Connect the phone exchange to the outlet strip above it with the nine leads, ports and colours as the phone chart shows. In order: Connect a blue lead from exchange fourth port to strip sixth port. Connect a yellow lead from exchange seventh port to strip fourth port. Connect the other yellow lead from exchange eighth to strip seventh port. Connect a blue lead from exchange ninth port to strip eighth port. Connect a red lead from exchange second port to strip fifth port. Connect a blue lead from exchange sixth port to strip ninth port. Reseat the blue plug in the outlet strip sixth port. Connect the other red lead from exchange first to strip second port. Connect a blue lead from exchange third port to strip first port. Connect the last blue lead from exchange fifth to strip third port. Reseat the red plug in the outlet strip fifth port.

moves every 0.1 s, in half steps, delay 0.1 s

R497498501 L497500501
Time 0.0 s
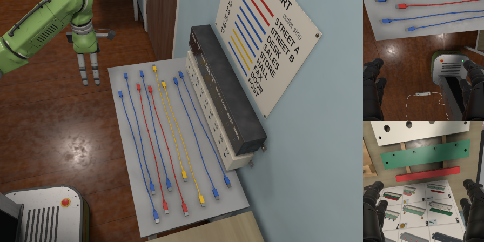C557 R532673230500600500485500599126t518426647i518574647m482574647r482426647e458623246 L439673409500600500515500401126t518574647i518426647m482426647r482574647e379638369

R497492501 L497494501
R497478501e502480501 L497480501e502482501
R496462500e500466500 L498464499e502466501
R496448500e502454501 L498450499e503458502
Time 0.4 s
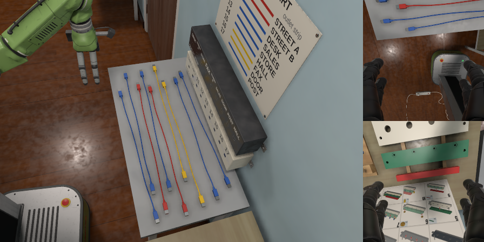C557 R533669230500600500485500599126t518426647i518574647m482574647r482426647e458620246 L439669409500600500515500401126t518574647i518426647m482426647r482574647e379634369

R495448501e502452501 L497448501e503456502
R495450501e502450501 L497450501e503456502
R495452501e502450501 L497454501e502456501
R497456501e500450500 L497458501e503456502
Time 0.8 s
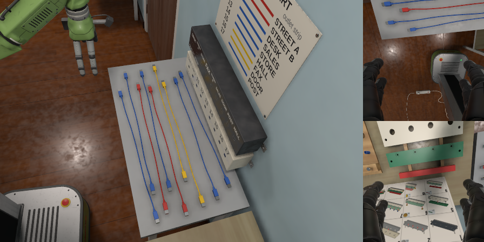C557 R532660230500600500485500599126t518426647i518574647m482574647r482426647e458613246 L439660409500600500515500401126t518574647i518426647m482426647r482574647e379626369

R497468501e500458500 L497470501e502466501
hold
hold
hold
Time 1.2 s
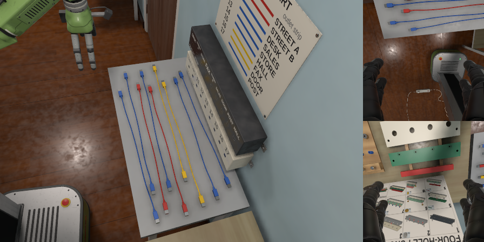C557 R532655230500600500485500599126t518426647i518574647m482574647r482426647e458605246 L439655409500600500515500401126t518574647i518426647m482426647r482574647e379620369

hold
hold
R473502517t500504500i500496500m500496500r500504500 L501506494500510500500t500496500i500504500m500504500r500496500
R449508534t500509500i500491500m500491500r500509500 L507516488500522500500t500490500i500510500m500510500r500490500
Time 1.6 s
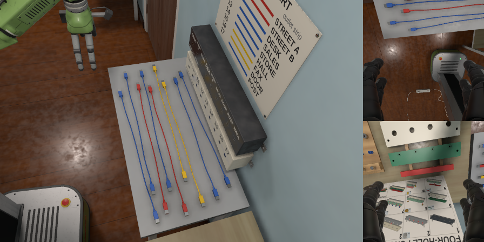C557 R531655231500600500485500599126t518427647i518573647m482573647r482427647e456608246 L439655409500600500513500401126t518573647i518427647m482427647r482573647e379620369

R429516551t500512500i500489500m500489500r500512500 L510524483500530500500t500488500i500512500m500512500r500488500
R422516558t500510500i500489500m500489500r500511500 L511526481498534499500t500490500i500511500m500511500r500489500
R421518557t500507500i500489500m500489500r500511500 L511526481498534499500t500493500i500511500m500511500r500489500
R426516553t500506500i500489500m500489500r500511500 L510524483500532500500t500494500i500511500m500511500r500489500
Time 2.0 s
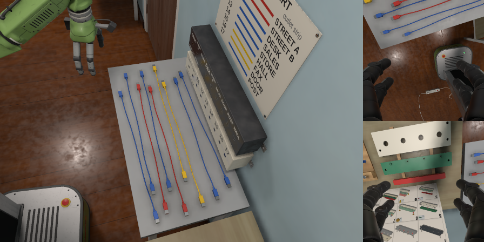C557 R518659240501600500485501599105t518439647i518561647m482561647r482440647e448623251 L442660405500600500492500400105t518561647i518440647m482440647r482560647e380624368

R416516557t500505500i500489500m500489500r500511500 L513524482501532498500t500495500i500511500m500511500r500489500
R409518562t500506500i500489500m500489500r500511500 L511526481501534498500t500494500i500511500m500511500r500489500
R411518561t500507500i500489500m500489500r500511500 L511526478498538499500t500493500i500511500m500511500r500489500
R416520561t500508500i500489500m500489500r500511500 L511528478498538499500t500492500i500511500m500511500r500489500
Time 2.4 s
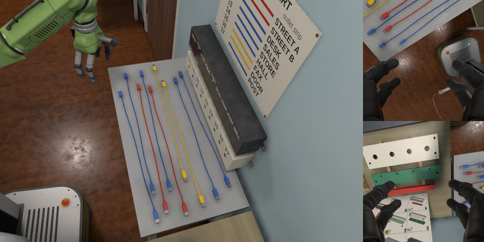C557 R500663253501600500485501599082t518447647i518546647m482546647r482454647e427629259 L445667401500600500464500407082t518552647i518454647m482454647r482546647e381631368

R416520561t500508500i500489500m500489500r500511500 L512530479500538500500t500492500i500512500m500512500r500488500
R416520561t500509500i500488500m500488500r500512500 L512530479500538500500t500491500i500512500m500512500r500488500
R416522561t500509500i500488500m500488500r500512500 L512528477500538500500t500491500i500512500m500512500r500488500
R414522560t500509500i500487500m500487500r500513500 L511528478499538497500t500491500i500512500m500512500r500488500
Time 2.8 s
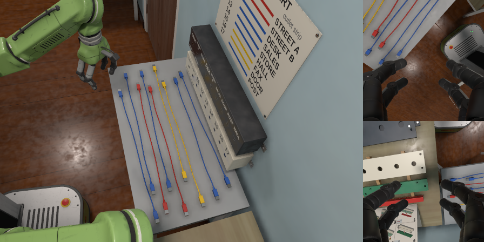C557 R484666264501600500485501599061t518457647i518534647m482534647r482466647e414632262 L448672397499600500443499418061t518543647i518466647m482466647r482534647e382635367

R423518554t500511500i500487500m500487500r500513500 L510528480499538497500t500489500i500513500m500513500r500487500
R438514544t500512500i500494500m500494500r500506500 L510528480500538500500t500488500i500506500m500506500r500494500
R459510529t500513499i500494499m500494499r500506499 L511528478500536500500t500487500i500506500m500506500r500494500
R481506512t500513499i500496499 L511530478500536500500t500487500m500504500
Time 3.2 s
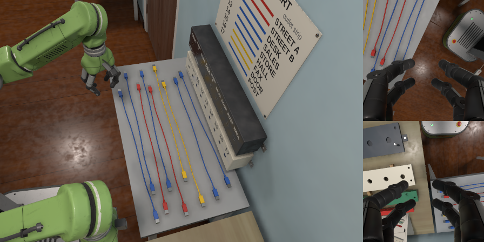C557 R469670275501600500485501599034t518472647i518522647m482522647r482478647e398636265 L451679392500600500420500440033t518528647i518478647m482478647r482522647e383641366

Rt500504499i500491498m500491498r500509498e482462499 L511530481500538500500t500496499i500509498m500509498r500491498e491474492
Rt500512495i500477491m500477491r500523491 L511528481498538499500t500487495i500522491m500522491r500478491e490468494
Rt500503500i500500501m500500501r500500501e485462498 L507526481499538497500t500497499i500503499m500503499r500497499
Rt500508498i500493497m500493497r500507497 L507528481501538498500t500498501i500494502m500494502r500506502
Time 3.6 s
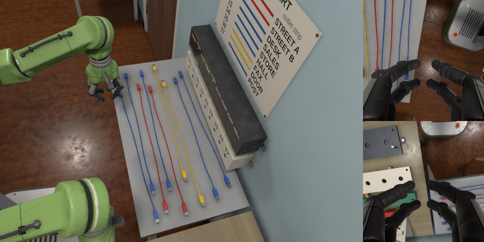C557 R469670275500600500485500599010t518482644i518508643m482508643r482492643e398636265 L453685389499600499408499461009t518517645i518492643m482492643r482508643e382638365

Rt500498503i500512504m500511504r500488504 L508526484501534498500
Rt500498502 L507520488500528500500i500493502
R499500502r500492503 L502512492498518499500
L500504496
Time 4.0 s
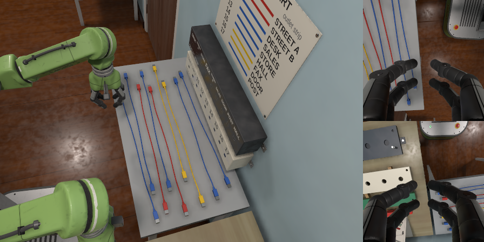C557 R469671276500600500485500599019t518482647i518517646m482517646r482483646e398636265 L455690385500600500401499484020t518518647i518482647m482482647r482518647e382641364

hold
hold
hold
hold
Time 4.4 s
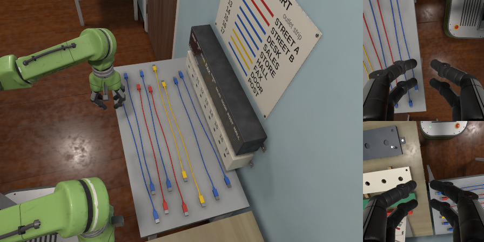C557 R469671276500600500485500599020t518482647i518518646m482518646r482482647e398636265 L455691385500600499401500484021t518518647i518481647m482482647r482519647e382641364

hold
Re482460499 L497498501
R496498500
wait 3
B502502501
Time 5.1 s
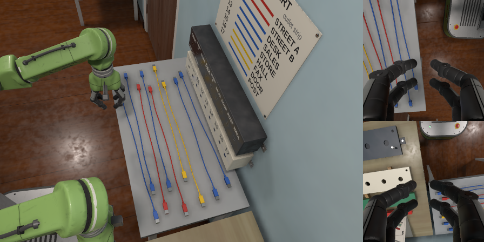C557 R469670276500600500485500599020t518482647i518518646m482518646r482482647e398636265 L455690385500600499401500484021t518518647i518481647m482482647r482519647e382641364

B510507503
B520514507
B530521511
B539527514
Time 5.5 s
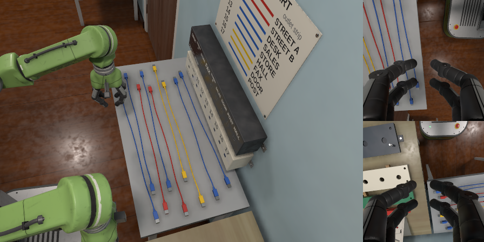C557 R471670279500600501484500599020t518482647i518518646m482518646r482482647e402636269 L456690389501600500401500483021t518518647i518481647m482482647r482519647e385641368

R508502510 B546533516
B551537518
B553538519
B553537519
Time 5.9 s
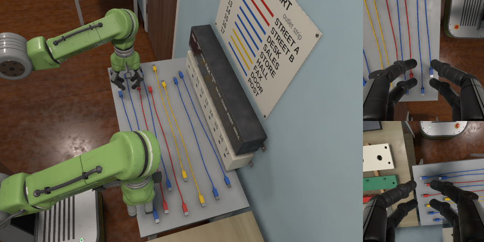C557 R490670302500600500479500598020t518482647i518518646m482518646r482482647e419636287 L470690410500600499402500479021t518518647i518481647m482482647r482519647e398641385

B550536518
B546533517
B540529515
B532523512
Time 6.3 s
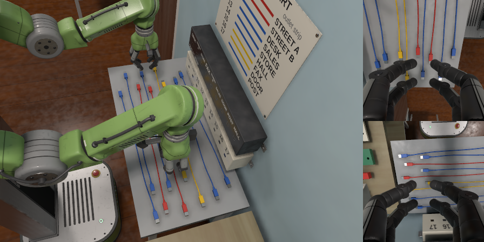C557 R509671328500600500474500597020t518482647i518518646m482518646r482482647e439636309 L483691435500600499404500473021t518518647i518481647m482482647r482519647e412641406

B522516508
B511508504
hold
hold
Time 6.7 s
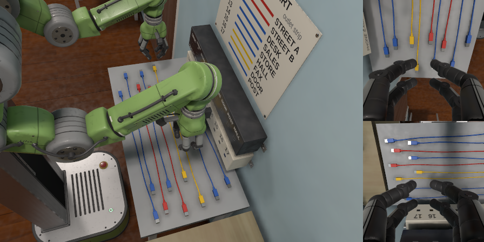C557 R517671341500600499471501596020t518482647i518518646m482518646r482482647e447636320 L489691448500600499404500471021t518518647i518481647m482482647r482519647e418641416

hold
hold
hold
hold
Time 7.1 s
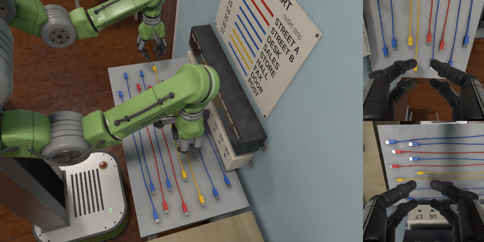C557 R516670339500600500472500596020t518482647i518518646m482518646r482482647e448636320 L488690446500600500404500471021t518518647i518481647m482482647r482519647e419641416

hold
hold
hold
hold
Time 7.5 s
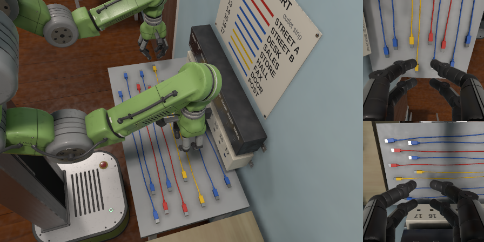C557 R517670340500600500471500596020t518482647i518518646m482518646r482482647e448636320 L488691447500600499404500471021t518518647i518481647m482482647r482519647e419641416

R498502483500510500500 L497524482
R499506466500522500500 L495552465
R496510451500530500500e484498487 L490574448
R495510442500536500500e480492486 L488586439501502498500
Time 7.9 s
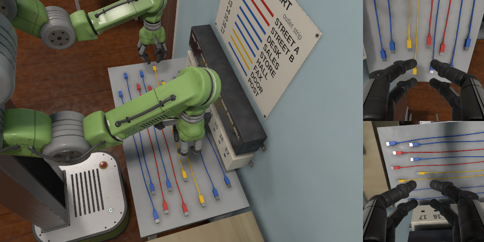C557 R516671337500600500479500598020t518482647i518518646m482518646r482482647e447636319 L488696443500600499404500471021t518518647i518481647m482482647r482519647e417643415

R495512442500538500500e484496487 L485592433e479520488
R496516445498538499500e488498490 L485590436e473520486
R498518449498538499500e489498491 L487574446e479516491
R498522455500538500500e494498495 L492556460e487516494
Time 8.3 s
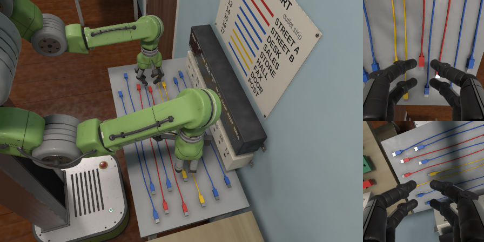C557 R516675324500600500509500600020t518482647i518518646m482518646r482482647e443635316 L485717429500600500404500472021t518518647i518481647m482482647r482519647e410648411

R500524459500538500500 L495530478
R499530463498538499500 L498512493500502500500
R499530466498538499500 L498500499
R498534468500538500500
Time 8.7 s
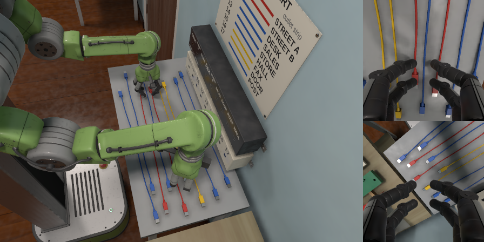C557 R516679316500600500533500594020t518482647i518518646m482518646r482482647e442637315 L484722425500600500404500472021t518518647i518481647m482482647r482519647e409649411

R500538472498538499500
R498540477498538499500
R497544482500538500500
R498548490500538500500
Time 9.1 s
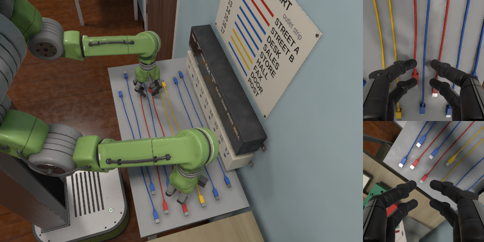C557 R516688310500600500558500581020t518482647i518518646m482518646r482482647e441642314 L484722425500600500404500473021t518518647i518481647m482482647r482519647e409649411

R495554503498538499500
R493560515498538499500
R489568530501538498500
R487574541501538498500
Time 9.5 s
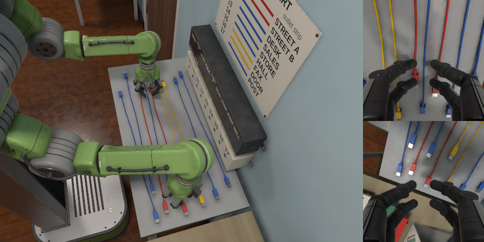C557 R516699310500600500578501562020t518482647i518518646m482518646r482482647e440647314 L484722425500600500404500473021t518518647i518481647m482482647r482519647e409649411

R488578547498538499500
R491576546498536499500
R493564538501532498500
R493548528503524497500
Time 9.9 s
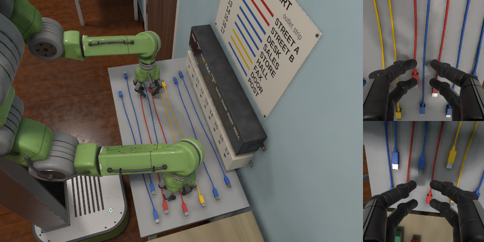C557 R514718320499600499593501536021t518482647i518518646m482518646r482482647e437653315 L484722425500600500404500473021t518518647i518481647m482482647r482519647e409649411

R496526515501512498500
R496508505501504498500
hold
hold
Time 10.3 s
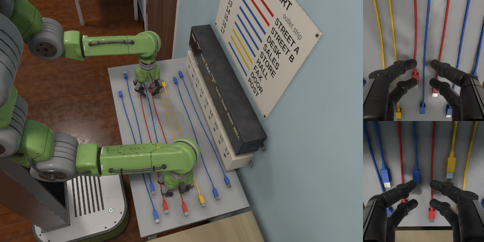C557 R513722323500600500596500528021t518482647i518518646m482518646r482482647e437653315 L484722425500600500404500473021t518518647i518481647m482482647r482519647e409649411

Lt500491500i500489500m500489500r500491500
Lt500473488i500484502m500484502r500483493
Lt500468480i500481503m500481503r500483493
Lt500470477i500481502m500481502r500483492
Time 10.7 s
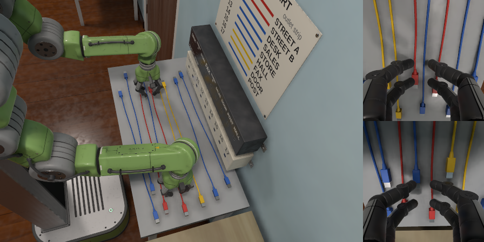C557 R513722323500600500596500528021t518482647i518518646m482518646r482482647e437653315 L484722425500600500404500473018t518508645i518474647m482474647r482512646e409649411

Lt500477474i500481500m500481500r500484490
Lt500484480i500481499m500481499r500485490
Lt500491487i500481498m500481498r500486489
Lt500497491i500481496m500481496r500488489
